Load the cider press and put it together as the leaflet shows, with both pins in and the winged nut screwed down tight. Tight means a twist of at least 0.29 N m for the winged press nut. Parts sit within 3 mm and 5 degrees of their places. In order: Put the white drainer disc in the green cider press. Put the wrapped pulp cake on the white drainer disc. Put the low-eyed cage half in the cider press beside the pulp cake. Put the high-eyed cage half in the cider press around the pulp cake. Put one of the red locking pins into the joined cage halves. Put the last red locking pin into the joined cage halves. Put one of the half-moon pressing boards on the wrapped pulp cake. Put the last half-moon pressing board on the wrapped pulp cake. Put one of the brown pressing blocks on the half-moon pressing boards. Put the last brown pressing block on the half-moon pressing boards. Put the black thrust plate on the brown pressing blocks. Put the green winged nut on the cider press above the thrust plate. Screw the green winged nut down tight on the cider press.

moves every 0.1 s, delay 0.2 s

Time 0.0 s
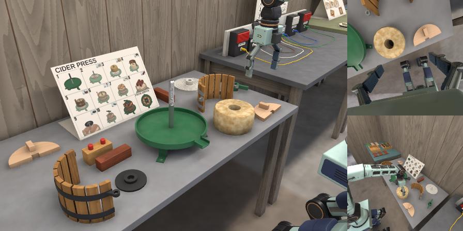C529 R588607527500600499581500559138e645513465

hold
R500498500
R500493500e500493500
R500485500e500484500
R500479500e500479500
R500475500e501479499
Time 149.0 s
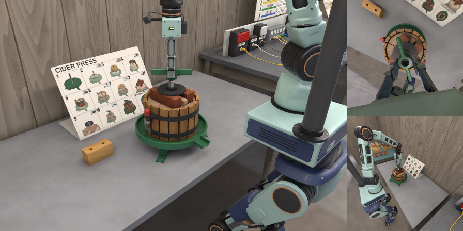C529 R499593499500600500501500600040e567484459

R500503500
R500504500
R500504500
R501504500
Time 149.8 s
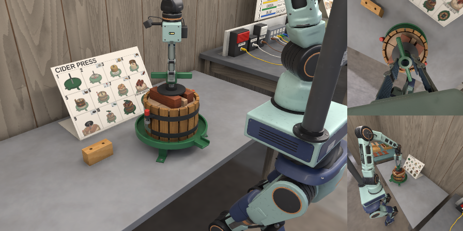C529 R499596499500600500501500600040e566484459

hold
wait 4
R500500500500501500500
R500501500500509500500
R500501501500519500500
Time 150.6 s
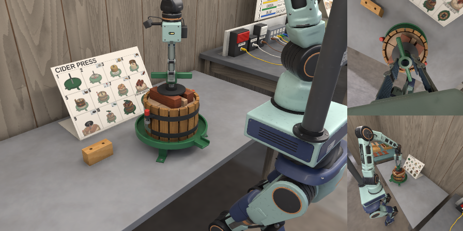C529 R499596499500600500501500600040e566484459

R501501501500530500500
R501501501500539500500
R501501501500545500500
R501501501500547500500
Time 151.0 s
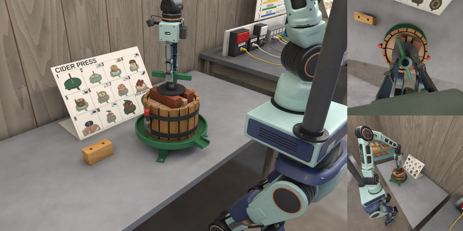C529 R499596499500600500535500594040e565484459

R501501501500549500500e495502490
R501501501500548500500
R501501501500548500500
R501501501500548500500
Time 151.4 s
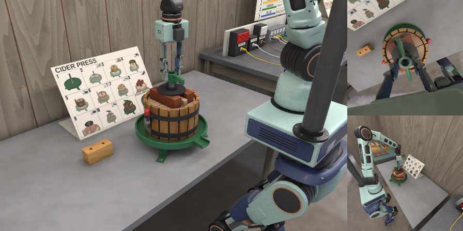C529 R500597499500600500588500547040e564485456

R501501501500548500500e494504487
R501501501501548500500
R501501501501543500500
R501501501500539500500
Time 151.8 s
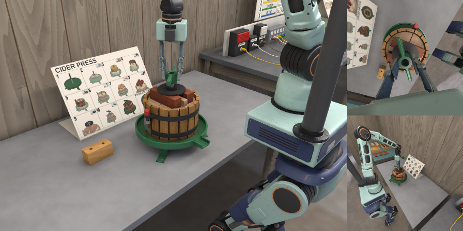C529 R500597499500600500597500477040e561486451

R501501501500529500500
R501501501501518500500
R501501501501509500500
hold
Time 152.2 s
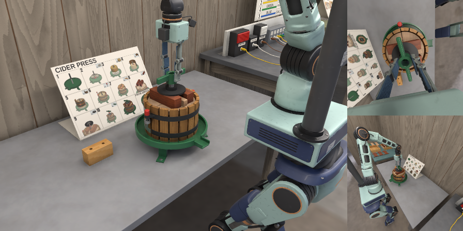C529 R500597499500600500573500432040e559488447

hold
R500499500500500500500
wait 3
R500500500500499500514
hold
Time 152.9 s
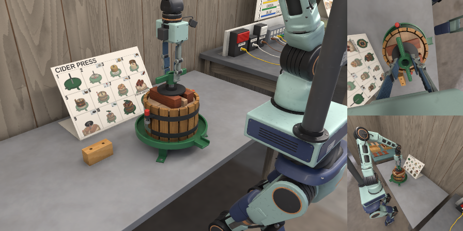C529 R500597499500600500570500428040e559488446

R500500500500500500500
hold
hold
R501494500
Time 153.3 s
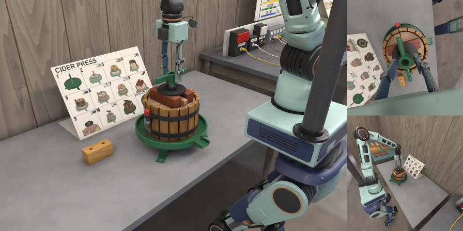C529 R500597499500600500570500428054e559488446

R501486500
R501483500
R500486500
R500491500
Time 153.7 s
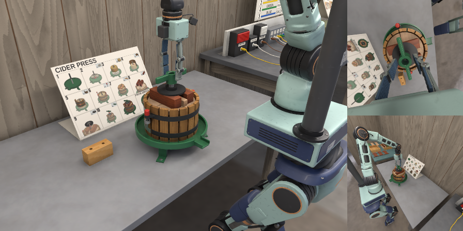C529 R500594499500600500570500428054e560487447

hold
hold
hold
R489501504501499499460
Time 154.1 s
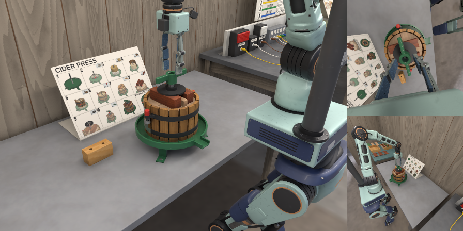C529 R500590499500600500570500428054e563486447

R479502508501499499460
R475505515500500500460
R478506522500501501460
R491512525500500501468
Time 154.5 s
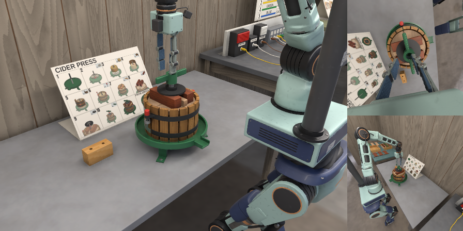C529 R494590501501600501570500429038e557489447

R505519522
R519515516
R528509510
R539505500e526485498
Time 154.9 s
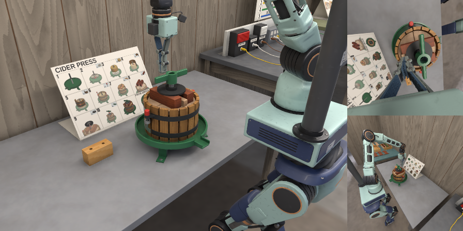C529 R493596511501600500570499429000e548494451

R544501486
R538500469
R526500457
R505501451
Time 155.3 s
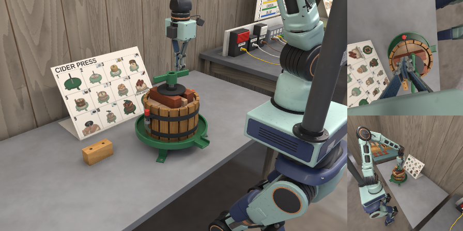C529 R509598508500600500570500429000e558488451

R486501453
R467501465
R455501478
R452501500
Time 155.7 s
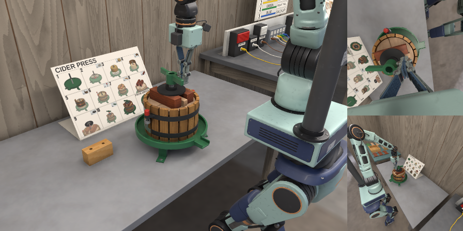C529 R508598489500600501570500429000e572483448

R455501519
R467501536
R483501546e469516516
R504500549
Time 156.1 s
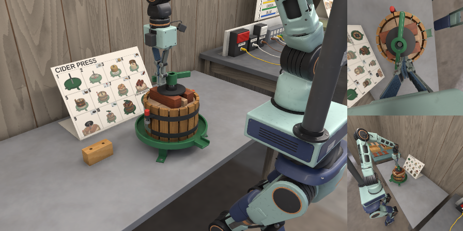C529 R489599491502600501570499429000e554491442

R522499545
R539498531
R548498514
R548499492
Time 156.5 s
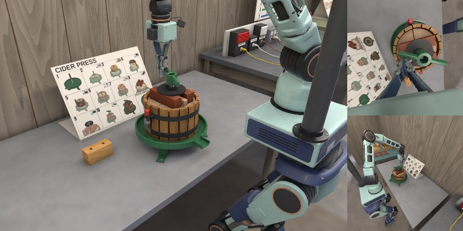C529 R493599510501600500570499429000e546495450

R541500474
R526501459e542484491
R510502451
R488501453
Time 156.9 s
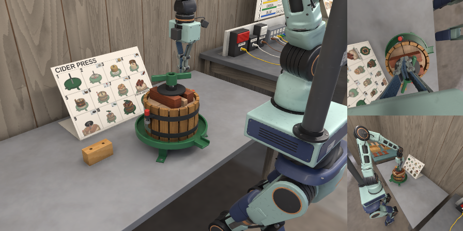C529 R512599502499600500570501429000e568484450

R471501461
R457501476
R453501490
R469501499
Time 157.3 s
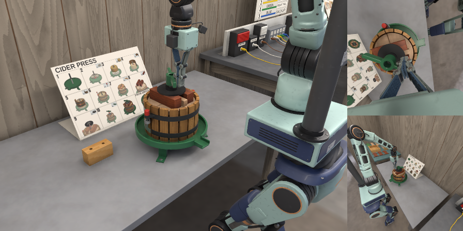C529 R505599487501600501570500429000e569484445

R490501501
hold
hold
R485499517
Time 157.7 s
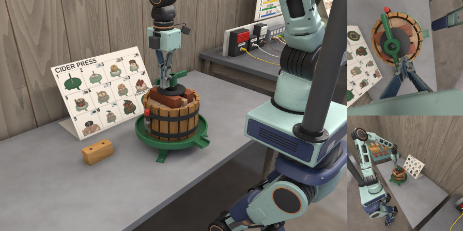C529 R494600486501600501570500429000e557490440

R473498534499501501500
R479500548
R498501550
R520500545
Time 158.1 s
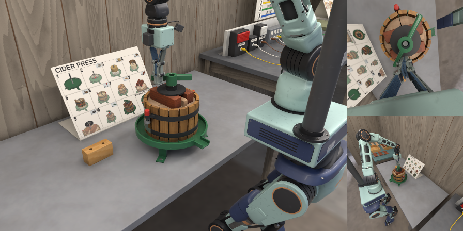C529 R487599495501600500570499428000e551493443

R536500534e510491513
R547500516
R548500496
R543500477
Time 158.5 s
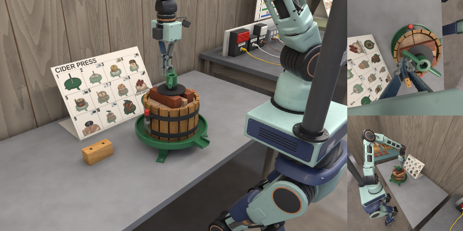C529 R497599512500600499570499428000e548493451

R531500462
R512501453
R493501451
R473501460
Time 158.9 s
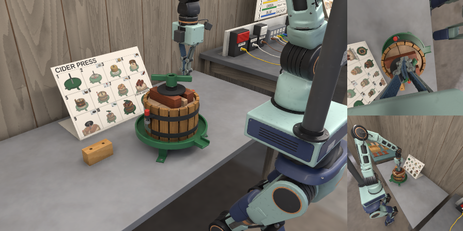C529 R513600500499600500570500428000e567484451

R459500471
R452501491e456521479
R452501511e451525490
R462501530
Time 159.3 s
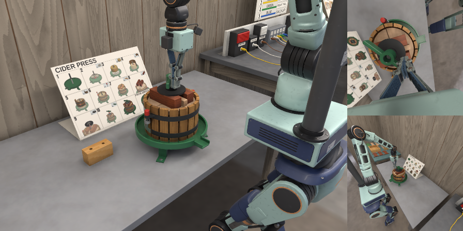C529 R500600485500600500570500428000e566485444

R475501543
R496500549
R515500548
R533500536
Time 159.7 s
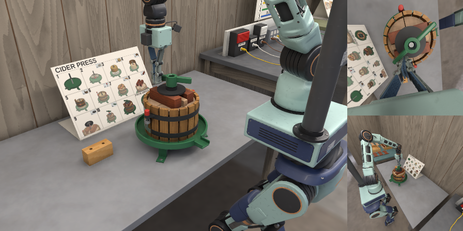C529 R486600499501600499570499428000e547495444

R545500521
R549500499
R545500481e543479493
R532500464
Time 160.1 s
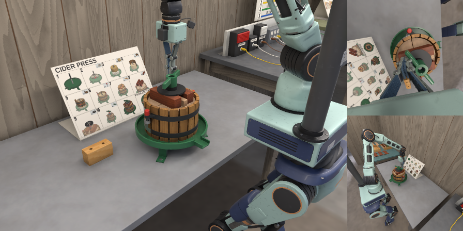C529 R502601512500600499570500428000e550492452

R517501453
R497501451
R478500457
R461500470
